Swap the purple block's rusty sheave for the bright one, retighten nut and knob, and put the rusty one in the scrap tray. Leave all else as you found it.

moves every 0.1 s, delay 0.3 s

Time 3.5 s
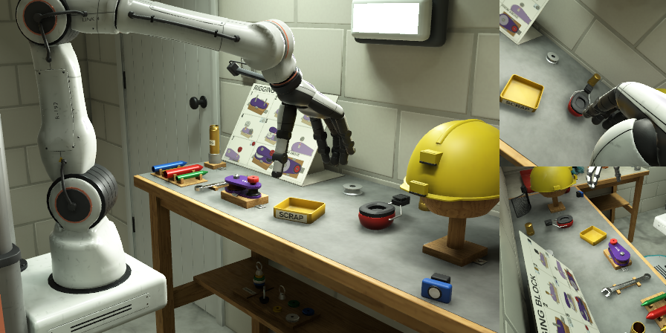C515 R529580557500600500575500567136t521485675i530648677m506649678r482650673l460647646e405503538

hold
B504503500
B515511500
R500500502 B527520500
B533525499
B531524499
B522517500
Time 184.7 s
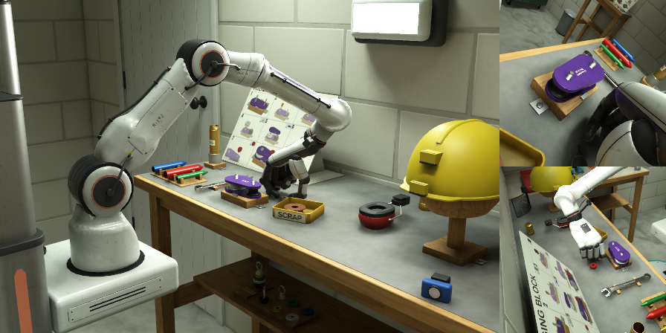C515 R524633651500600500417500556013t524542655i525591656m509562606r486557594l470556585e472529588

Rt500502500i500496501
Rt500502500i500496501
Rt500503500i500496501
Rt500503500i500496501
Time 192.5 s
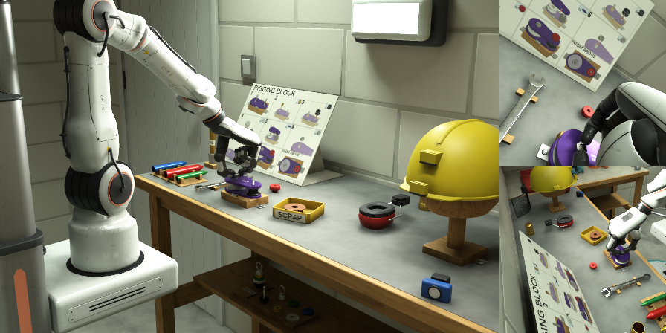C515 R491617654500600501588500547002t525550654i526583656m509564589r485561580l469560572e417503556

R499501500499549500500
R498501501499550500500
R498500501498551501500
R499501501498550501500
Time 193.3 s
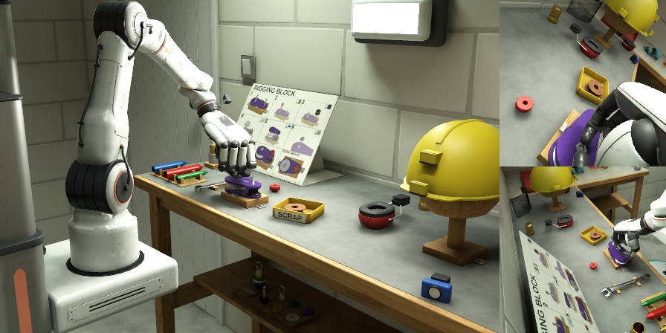C515 R489617655501600501566500425002t525550654i526582656m509564589r485561580l469560572e429509588

R501501502500549501500
R502502502500551501500
R502501501501544501500
R502501500501533501500
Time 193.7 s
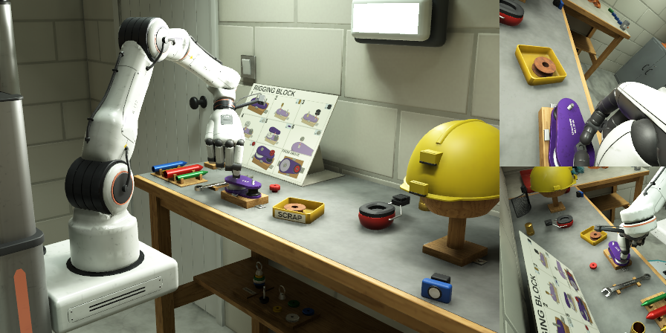C515 R489617655501600500498500400002t524551654i526583656m509564589r485561580l469560572e440518601

R501501499501520501500
R501501499501509501500
hold
hold
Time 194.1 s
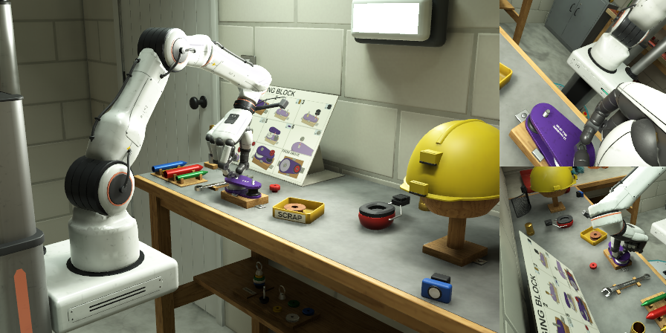C515 R489617656501600499442500419001t524551654i526583656m509564589r485561580l469560572e449523603

Rt501505498i501493497
Rt500501499i500498499
Rt500499500i500501500
Rt500499500i500502500
Rt500498500i500502500
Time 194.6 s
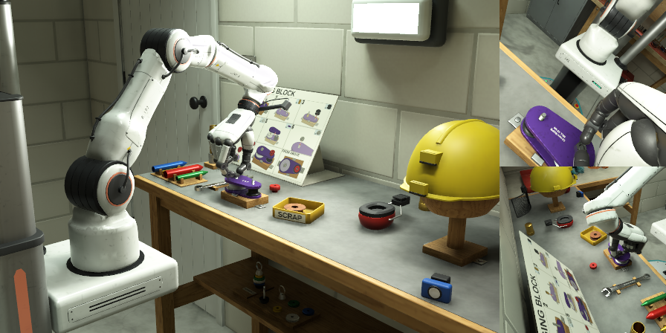C515 R489617656500600500432500427002t524551654i526583656m509564589r485561580l469560572e450523603

Rt500497500i500502500
Rt500493501i499506500m500499503r500499502l500499502
Rm500498509r501496505l501498505
Rm500497511r500497509l502496506
Rm500499510l501499505
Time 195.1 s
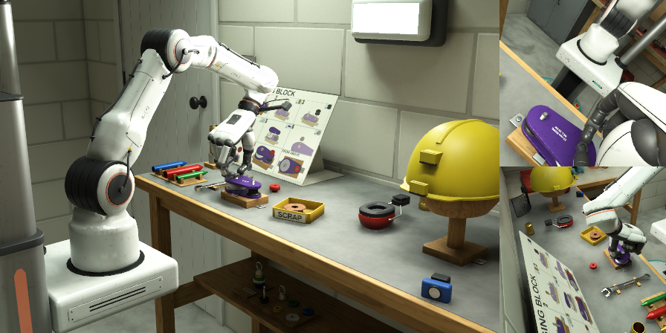C515 R489618656500600500432500427005t524548654i526586656m509564589r485561580l469560572e451524603

R500499499500497500500i499500500m500500507r500500504l500500505
R500499499500488500500m500501505r500500503l500500504
R499499498500477500500r500500503
R499499498500463500500r500500503l501500502
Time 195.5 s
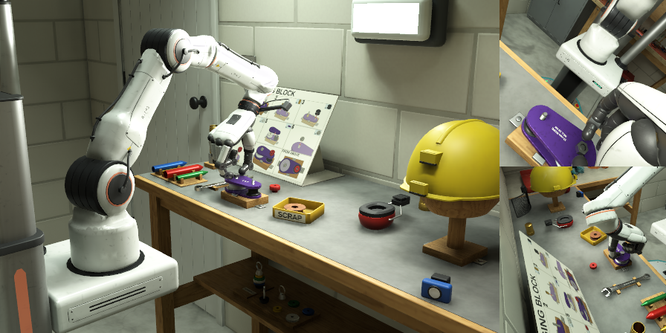C515 R489617656500600500432500427012t524543655i525591656m509561599r486557587l470556578e451524603

R499499497500453500500r500500503l501500502
R499499497499448499500l501499501
R500499497499448499500l500499501
R501498498500448499500
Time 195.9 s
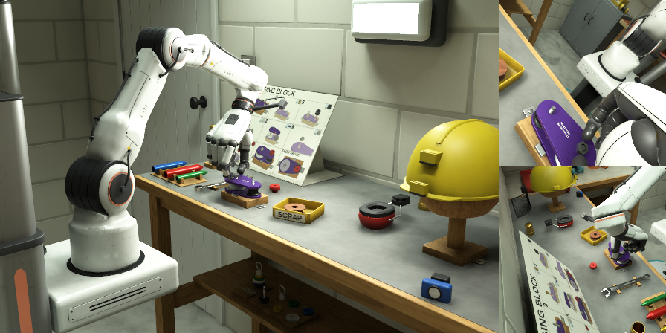C515 R489617656500600501452500412013t524542655i524591656m509562605r486557591l469556583e446522604

R501498498500448499500
R500498497500448499500
R500499497500449499500
R501498498500448499500
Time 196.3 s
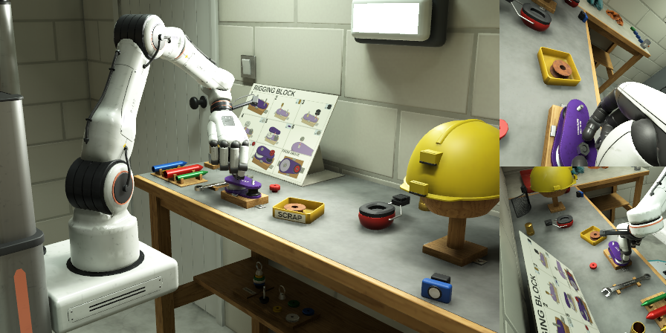C515 R490618655499600500527500404013t524542655i524591656m509562605r486557594l470555584e435514596

R501498498501449499500
R500499498501450500500
R500499498501452500500
R501498499502458500500
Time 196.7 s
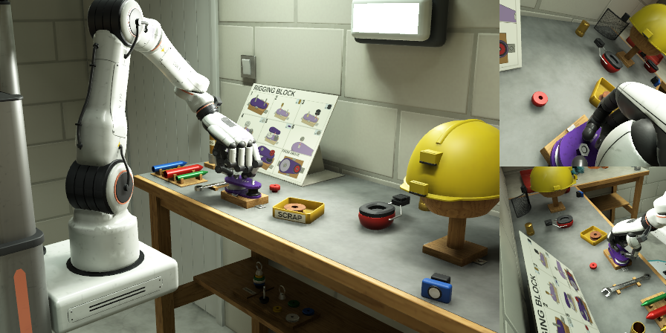C515 R490617655500600499591500460013t524542655i524591656m509562605r486557594l469555585e426506578

R500498499502467500500
R500499499502471500500
R500499499502476500500
R501499499502480500500
